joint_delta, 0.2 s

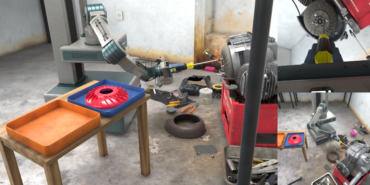R joints 59 105 38 118 -63 -81 74, 557 3 373, 97 13 19, 6 64 -77, 31. Torso joints 123. Base. Camera 746 -1589 952, -25 87 -42, 97 25 -6

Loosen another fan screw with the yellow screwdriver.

R499501502499503499499490 B500500500
